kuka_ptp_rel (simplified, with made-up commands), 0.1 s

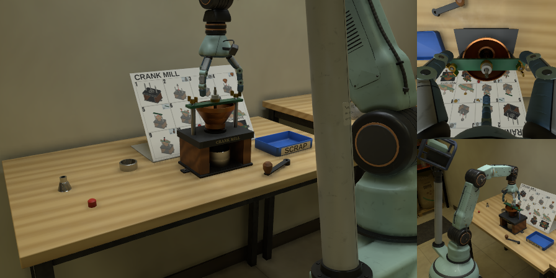R joints -8 11 83 -1 74 -52, 482 68 240, 1 1 -100, 49 87 1, 127, tips 0 -72 147, 62 36 146, -62 36 147. Torso joints 150. Base. Camera -423 622 431, 82 -48 -31, -51 -86 -1

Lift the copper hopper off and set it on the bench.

PTP_REL {A1 -0.07, A2 0.26, A3 0.65, A4 -0.02, A5 -0.89, A6 0.10}
GRIP(127.8)
